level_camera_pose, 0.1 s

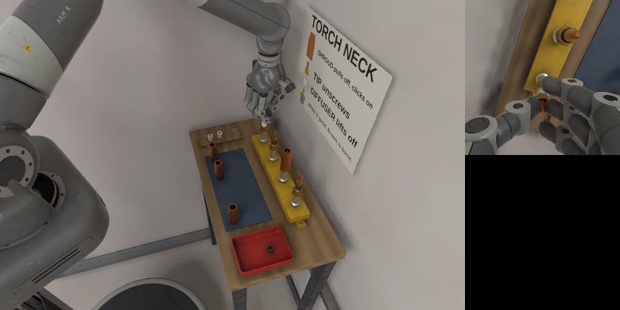R 85 594 743, 0 100 0, -83 0 -56, 4, tips 0 -14 177, 30 7 176, 0 13 179, -30 6 176. Base. Camera 1611, -2 73 69, 100 3 0
R521648436500600500417500444004t500500500i500500500m500500500r500500500 B500500500

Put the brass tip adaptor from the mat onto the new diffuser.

R521649436500600500441499419009t500496499i500504500m500504499r500504500
